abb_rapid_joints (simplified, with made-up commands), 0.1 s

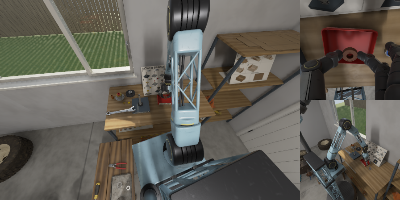R joints 10 32 -11 124 13 25 77, 556 -177 72, 0 0 -100, -32 -95 0, 33, tips 0 -29 176, 30 94 176, 0 27 179, -30 98 175. Torso joints 531. Camera 9 179 854, 57 -20 -80, -33 -94 0
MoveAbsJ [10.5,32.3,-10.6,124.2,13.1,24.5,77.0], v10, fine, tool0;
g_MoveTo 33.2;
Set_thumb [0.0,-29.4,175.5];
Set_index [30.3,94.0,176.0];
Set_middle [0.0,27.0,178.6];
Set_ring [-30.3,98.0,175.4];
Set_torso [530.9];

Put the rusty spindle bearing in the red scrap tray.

MoveAbsJ [11.8,35.0,-9.3,123.7,14.3,22.1,76.0], v150, fine, tool0;
g_MoveTo 18.2;
Set_thumb [0.0,-20.1,172.8];
Set_index [30.3,94.0,175.9];
Set_middle [0.0,10.0,173.3];
Set_ring [-30.3,97.6,175.5];
